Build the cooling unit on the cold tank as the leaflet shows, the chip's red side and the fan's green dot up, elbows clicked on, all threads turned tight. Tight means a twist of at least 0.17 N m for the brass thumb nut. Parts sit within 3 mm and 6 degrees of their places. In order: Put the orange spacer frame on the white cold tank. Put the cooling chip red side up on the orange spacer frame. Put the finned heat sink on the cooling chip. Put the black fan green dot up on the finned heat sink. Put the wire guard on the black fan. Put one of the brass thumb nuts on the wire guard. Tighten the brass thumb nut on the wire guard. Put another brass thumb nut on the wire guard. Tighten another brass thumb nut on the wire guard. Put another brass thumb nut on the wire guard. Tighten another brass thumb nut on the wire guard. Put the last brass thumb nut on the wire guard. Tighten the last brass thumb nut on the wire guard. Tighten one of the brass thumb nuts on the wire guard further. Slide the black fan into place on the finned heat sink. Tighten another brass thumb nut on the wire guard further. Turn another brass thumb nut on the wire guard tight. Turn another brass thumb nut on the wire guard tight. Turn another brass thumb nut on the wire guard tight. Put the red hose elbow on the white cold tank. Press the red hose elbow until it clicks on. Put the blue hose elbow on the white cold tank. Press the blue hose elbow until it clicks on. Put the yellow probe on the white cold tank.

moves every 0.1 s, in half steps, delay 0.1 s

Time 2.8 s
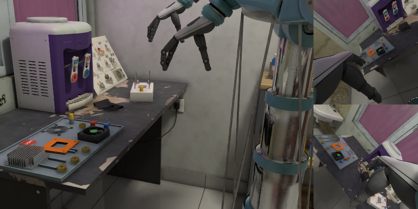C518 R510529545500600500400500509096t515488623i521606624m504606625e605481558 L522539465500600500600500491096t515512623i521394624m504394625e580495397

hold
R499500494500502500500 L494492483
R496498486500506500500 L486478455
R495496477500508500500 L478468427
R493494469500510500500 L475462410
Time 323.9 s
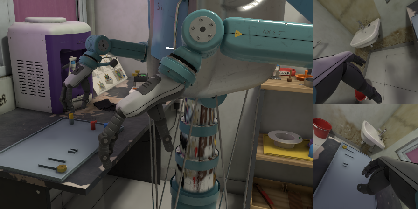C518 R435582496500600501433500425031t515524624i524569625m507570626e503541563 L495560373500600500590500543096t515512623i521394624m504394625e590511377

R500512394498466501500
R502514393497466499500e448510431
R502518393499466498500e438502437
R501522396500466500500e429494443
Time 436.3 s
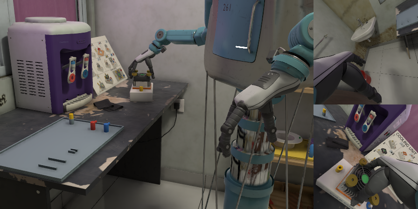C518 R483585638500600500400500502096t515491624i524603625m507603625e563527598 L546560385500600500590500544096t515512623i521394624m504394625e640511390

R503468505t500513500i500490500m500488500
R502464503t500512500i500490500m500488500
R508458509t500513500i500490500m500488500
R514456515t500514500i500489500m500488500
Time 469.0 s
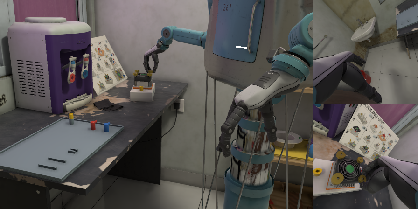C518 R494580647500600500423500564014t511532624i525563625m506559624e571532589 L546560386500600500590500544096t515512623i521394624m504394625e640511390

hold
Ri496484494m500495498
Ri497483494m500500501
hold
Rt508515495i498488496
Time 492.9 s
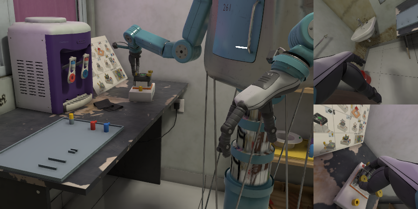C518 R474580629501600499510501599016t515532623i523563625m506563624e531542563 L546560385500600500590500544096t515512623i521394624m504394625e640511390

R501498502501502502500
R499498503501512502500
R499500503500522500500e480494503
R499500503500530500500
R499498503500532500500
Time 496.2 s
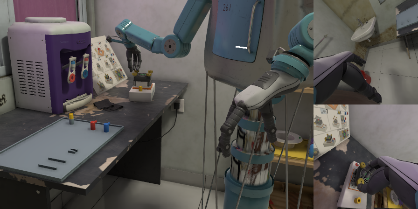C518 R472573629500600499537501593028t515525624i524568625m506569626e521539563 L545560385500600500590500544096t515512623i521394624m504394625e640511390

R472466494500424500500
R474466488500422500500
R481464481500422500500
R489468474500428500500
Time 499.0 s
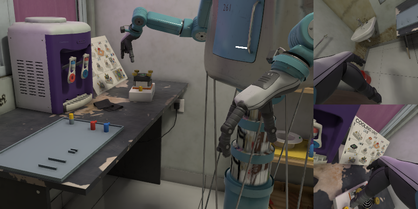C518 R465561624500600501450499586070t515488623i516603625m506544574e551523603 L546560386500600500590500544096t515512623i521394624m504394625e640511390

hold
hold
R487496480500498500500t500510502i499494501
R473494456500494500500t500516502i499488501
R463500433502490499500t500515501i500489500e465502496
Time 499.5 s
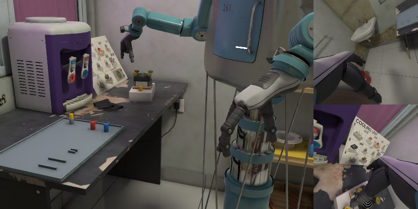C518 R464561623499600500449500586068t515489623i515601625m506544574e550523604 L546560386500600500590500544096t515512623i521394624m504394625e640511390

R461510421502490499500t500511500e459504490
R460518412499490498500t500509499i500494499
R458520406497488499500t500511500i500490500
R462524404498488501500t500512500i500488500
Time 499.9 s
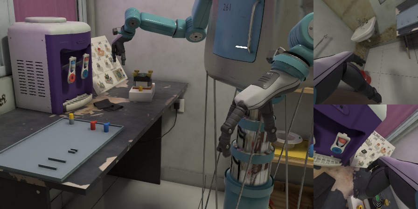C518 R456562606500600501443499582045t515506625i515589625m506544574e541524601 L546560386500600500590500544096t515512623i521394624m504394625e640511390

R466526403500488500500t500511500i500488500
R470528401500488500500t500509500i500488500
R470528401500488500500t500508500i500495500
R474530401498488501500t500502500i500495500
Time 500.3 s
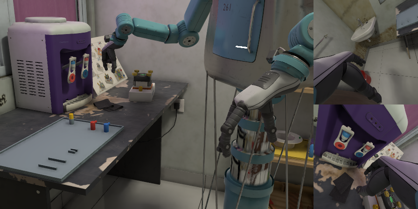C518 R449568585500600501436500577025t515519625i515575626m506544574e532529593 L546560386500600500590500544096t515512623i521394624m504394625e640511390

R477530402498488501500t500503500
R481532401498488501500t500503499i500494499e470518451
R484532402500488500500t501513497i501485497m500500498
R487534400500488500500t500501500i500499500m500500501
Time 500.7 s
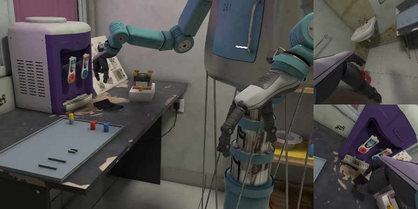C518 R444575564500600500430500571018t515523624i515570625m506544574e525534582 L546560385500600500590500544096t515512623i521394624m504394625e640511390

R490534400498488501500m500500501
R494536403498488501500i499508501m500500501
R498538405500488500500
R500536413500488500500
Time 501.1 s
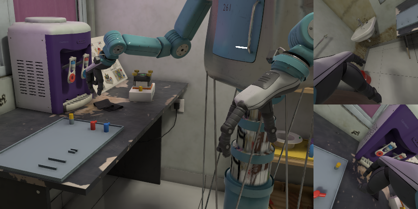C518 R441582543500600500424500565015t515526624i515568625m506544575e521537569 L546560385500600500590500544096t515512623i521394624m504394625e640511390

R501536422500490500500
R504534434497492499500
R505532447497492499500
R506532464500494500500
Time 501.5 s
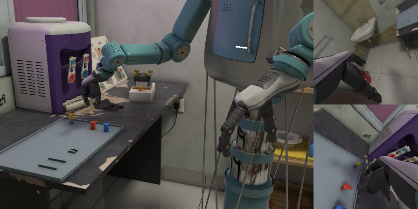C518 R442590525501600500419500559017t515525624i515569625m506544574e519539557 L546560385500600500590500544096t515512623i521394624m504394625e640511390

R503530475500496500500
R502518487
R501506497
Re497498507
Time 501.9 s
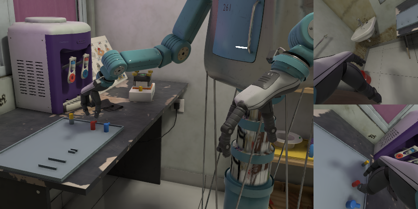C518 R443595520501600500417501556017t515525624i515569625m506544574e519539553 L545560385500600500590500544096t515512623i521394624m504394625e640511390

hold
hold
hold
R501510502501514502500
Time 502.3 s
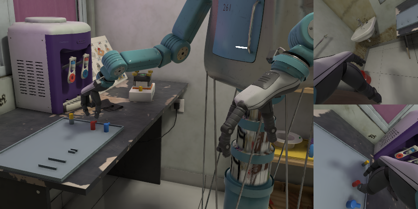C518 R443596520501600500417501556017t515525624i515569625m506544574e519539554 L545560385500600500590500544096t515512623i521394624m504394625e640511390

R503522501501528502500
R503530501500530500500
R501528502498524501500
R501526502501514502500
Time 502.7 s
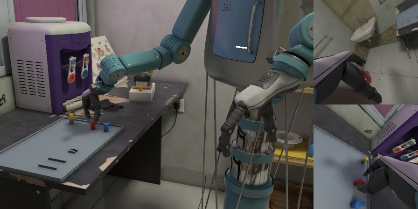C518 R443599520500600500427500568017t515525624i515569625m506544574e518539548 L546560385500600500590500544096t515512623i521394624m504394625e640511390

R500520500
R502512499500500500500
R500504500
hold
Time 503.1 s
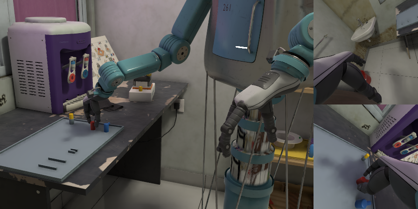C518 R443604520500600500431500572017t515525624i515569625m506544574e518539545 L545560385500600500590500544096t515512623i521394624m504394625e640511390

hold
Rt500504500i500498500
Rt500506500i500496500
hold
Rt500505500i500496500
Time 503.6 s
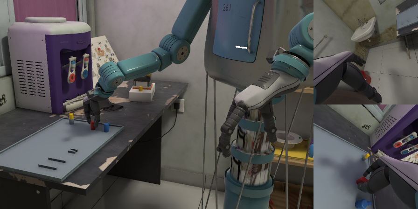C518 R443604520500600500431500572012t515529624i515567625m506544574e518539545 L546560385500600500590500544096t515512623i521394624m504394625e640511390

Rt500504500i500496500
Rt500504500i500496500
Rt500499500i500496500
Rt500499500i500496500
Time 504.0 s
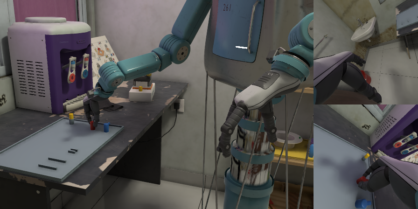C518 R443604520500600500431500572006t515532625i515563625m506544574e518539545 L546560385500600500590500544096t515512623i521394624m504394625e640511390

Rt500501500i500499500
Rt501508498i501497499m500500499
Rt501513496i501493497m500500497
Rt502515495i502488496
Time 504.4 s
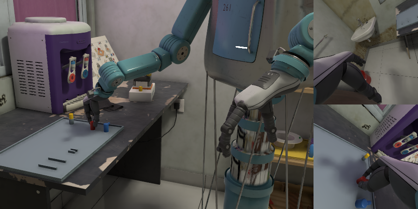C518 R443604520500600500431500572005t515533624i516562625m506544574e518539545 L546560385500600500590500544096t515512623i521394624m504394625e640511390

Rt501513496m500500497
Rm500500497
Rm500500497
Rm500500497
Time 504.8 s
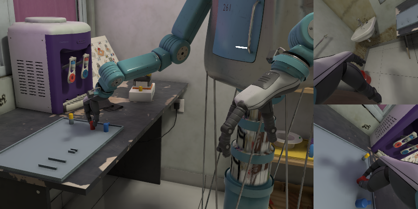C518 R443604520500600500431500572003t515534624i516561625m506544570e518539545 L546560385500600500590500544096t515512623i521394624m504394625e640511390

Rm500500497
hold
R500492500m500500497
R500482500e494498513
R500478500m500500497
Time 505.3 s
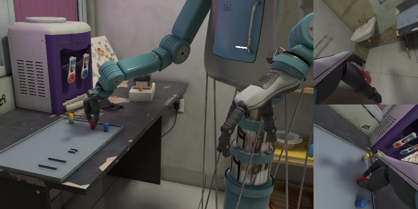C518 R443603520500600500431500572003t515534624i516561625m506544566e518539545 L546560385500600500590500544096t515512623i521394624m504394625e640511390

R500478500
R500470504
R503460512m500501499
R507454534500498500500
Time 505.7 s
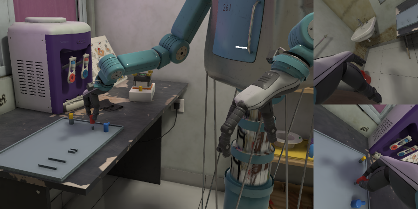C518 R443597521500600500431500572003t515534624i516561625m506544564e517538548 L546560385500600500590500544096t515512623i521394624m504394625e640511390

R510450558
R513450581500496500500
R517450593e524494591
R519452599499496498500
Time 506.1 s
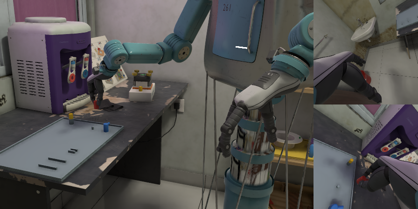C518 R446586534499600500429499571004t515534624i516561625m506545563e521539560 L545560385500600500590500544096t515512623i521394624m504394625e640511390

R520456601501494497500
R521460602502494499500
R523462601500496500500
R522464604500496500500
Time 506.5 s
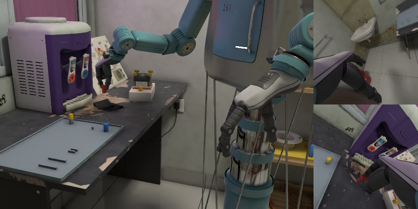C518 R450577556500600500427500568004t515534624i516561625m506545563e527536580 L545560385500600500590500544096t515512623i521394624m504394625e641511390

R522466604500496500500
R524466603500496500500e545454576
R526468604502496499500e549450571
R526470606502496499500
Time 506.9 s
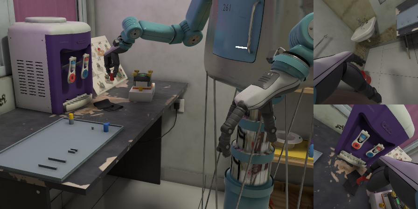C518 R455569578499600499424500565004t515534624i516561625m506545563e537527597 L546560385500600500590500544096t515512623i521394624m504394625e641511390

R526474606500496500500
R527476605500496500500
R527478605502496499500
R529482607502496499500
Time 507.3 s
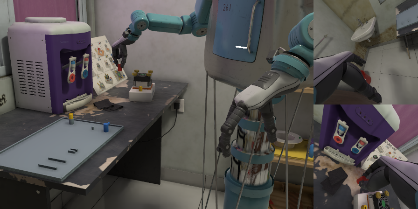C518 R461563601500600499422500563004t515534624i516561625m506545563e549518608 L546560385500600500590500544096t515512623i521394624m504394625e641511390

R531486608500496500500
R531490608500496500500e547466518
R531496608500496500500
R533504607502496499500
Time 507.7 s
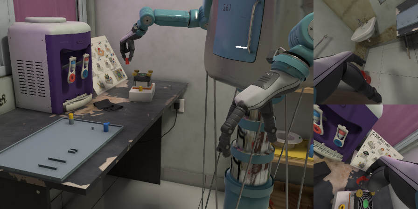C518 R467561624500600499420501560004t515534624i516561625m506545563e559511612 L546560386500600500590500544096t515512623i521394624m504394625e641511390

R534514604503496501500
R533528599501496502500
R532544593500496500500
R527560578500496500500
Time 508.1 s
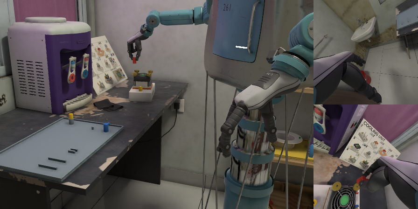C518 R474565646500600499418500557004t515534624i516561625m506545563e564506614 L546560385500600500590500544096t515512623i521394624m504394625e641511390

R521568557500496500500
R515570535502496499500
R508564521503496501500
R504556510
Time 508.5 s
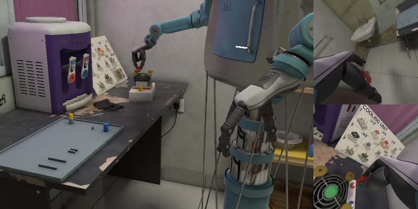C518 R478579657500600500416501555004t515534624i516561625m506545563e560508614 L546560386500600500590500544096t515512623i521394624m504394625e641511390

R502546503
R501528502
hold
hold
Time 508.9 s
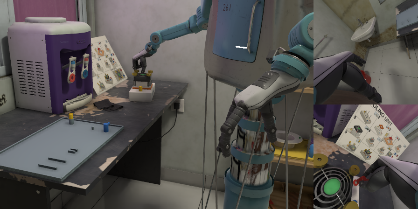C518 R478587658500600500416500554004t515534624i516561625m506545563e557511612 L545560386500600500590500544096t515512623i521394624m504394625e640511390

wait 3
R499502498
R497504499
R498508501
R498510501
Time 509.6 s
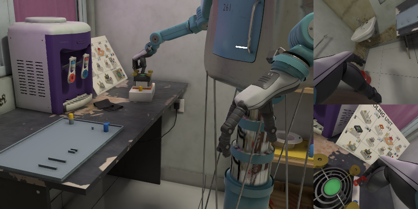C518 R478588658500600500416500554004t515534624i516561625m506545563e556512612 L546560385500600500590500544096t515512623i521394624m504394625e640511390

R500510500
R500510500
R500510500t502511497
R500510500
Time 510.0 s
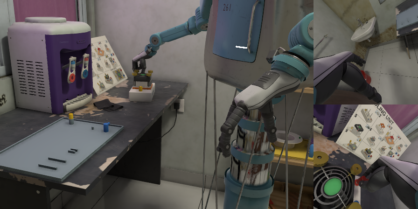C518 R478590658500600500416500554004t515534624i516561625m506545563e555513612 L546560385500600500590500544096t515512623i521394624m504394625e640511390

R500508500
R500504500
R500502500
hold
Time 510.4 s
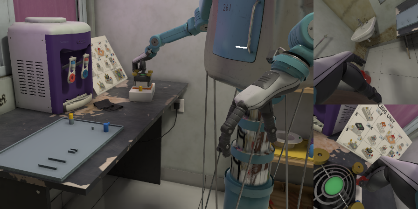C518 R478591658500600500416500554004t516534624i516561625m506545563e554513611 L546560386500600500590500544096t515512623i521394624m504394625e640511390

hold
Rt501510497i501489496
Rt500505499i500495499
Rt500499500i500501500
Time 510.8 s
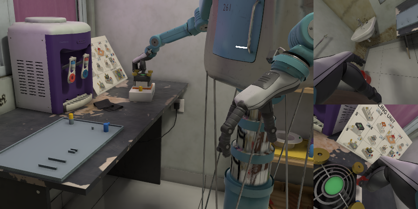C518 R478591658500600500416500554004t516534624i515561625m506545563e554513611 L546560385500600500590500544096t515512623i521394624m504394625e640511390

Rt500499500
Rt500498500i500502500
Rt500498500i500502500
Rt500496500i500504500
